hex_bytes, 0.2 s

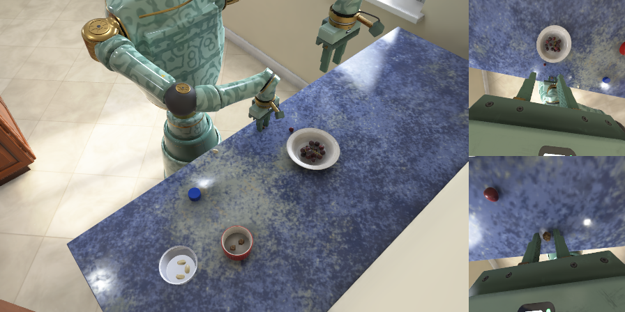R 87 899 786, 0 100 0, -70 0 -71, 26. L 249 558 709, 0 100 0, -77 0 -64, 42. Camera 1821, -2 81 58, 100 2 0

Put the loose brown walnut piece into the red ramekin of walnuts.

80080480A800800800CA78008008008008008009E0
